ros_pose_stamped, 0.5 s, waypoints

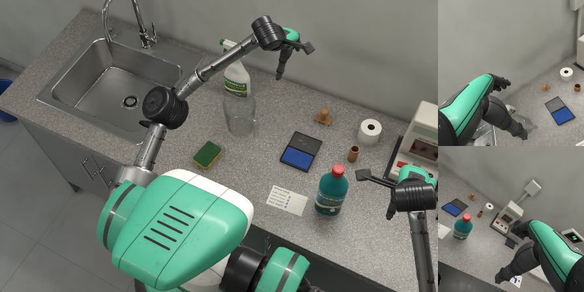R 329 -361 463, 0 0 -100, 100 -2 0, 96, tips 15 -9 124, 21 103 125, 4 105 125, -13 105 122, -28 103 103. L 585 32 481, 0 -2 -100, -100 0 0, 96, tips 15 12 123, 21 -106 124, 4 -106 125, -13 -107 122, -28 -104 102. Camera -247 -284 1464, 43 31 -85, 47 -88 -8
right_pose: {position: {x: 0.3285, y: -0.3612, z: 0.4625}, orientation: {x: -0.713, y: -0.701, z: 0.001, w: 0.002}}
right_gripper: {position: 0.0960}
right_thumb: {thumb_x: 0.0150, thumb_y: -0.0090, thumb_z: 0.1240}
right_index: {index_x: 0.0211, index_y: 0.1034, index_z: 0.1250}
right_middle: {middle_x: 0.0039, middle_y: 0.1055, middle_z: 0.1253}
right_ring: {ring_x: -0.0125, ring_y: 0.1053, ring_z: 0.1217}
right_little: {little_x: -0.0281, little_y: 0.1031, little_z: 0.1030}
left_pose: {position: {x: 0.5849, y: 0.0325, z: 0.4815}, orientation: {x: 0.707, y: -0.707, z: 0.006, w: 0.005}}
left_gripper: {position: 0.0960}
left_thumb: {thumb_x: 0.0150, thumb_y: 0.0120, thumb_z: 0.1231}
left_index: {index_x: 0.0211, index_y: -0.1056, index_z: 0.1242}
left_middle: {middle_x: 0.0040, middle_y: -0.1062, middle_z: 0.1253}
left_ring: {ring_x: -0.0126, ring_y: -0.1069, ring_z: 0.1215}
left_little: {little_x: -0.0282, little_y: -0.1044, little_z: 0.1022}

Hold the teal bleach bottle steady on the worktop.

right_pose: {position: {x: 0.3407, y: -0.3671, z: 0.4538}, orientation: {x: -0.788, y: -0.615, z: 0.009, w: 0.020}}
right_gripper: {position: 0.0944}
right_thumb: {thumb_x: 0.0150, thumb_y: -0.0071, thumb_z: 0.1248}
right_index: {index_x: 0.0210, index_y: 0.1004, index_z: 0.1261}
right_middle: {middle_x: 0.0040, middle_y: 0.1025, middle_z: 0.1258}
right_ring: {ring_x: -0.0125, ring_y: 0.1007, ring_z: 0.1217}
right_little: {little_x: -0.0281, little_y: 0.1005, little_z: 0.1047}
left_pose: {position: {x: 0.5549, y: 0.0100, z: 0.4185}, orientation: {x: 0.705, y: -0.692, z: 0.117, w: 0.099}}
